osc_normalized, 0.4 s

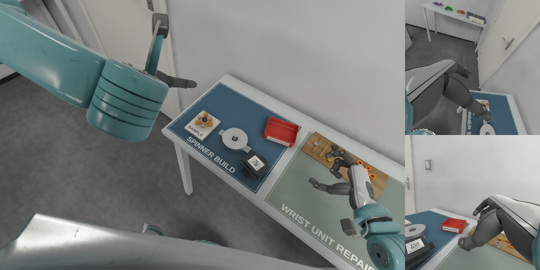R 393 -267 125, 57 51 -65, 82 -35 44, 44, tips 15 5 123, 15 84 118, 6 44 74. L 420 143 336, 72 -36 -59, -23 -93 29, 96, tips 15 12 123, 21 -106 124, 4 -106 125. Base. Camera 114 12 626, 54 10 -83, 18 -98 0

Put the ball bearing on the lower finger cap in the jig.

[0.134, -0.291, 0.003, -0.395, 0.012, -0.043, 0.47, 0.008, 0.061, -0.069, 0.005, -0.043, -0.015, 0.000, 0.000, 0.000, 0.000, 0.000, 0.000, 0.000, 0.000, 0.000, -1.00, 0.000, 0.000, 0.000, 0.000, 0.000, 0.000, 0.000, 0.000, 0.000, 0.000, 0.000, 0.000]
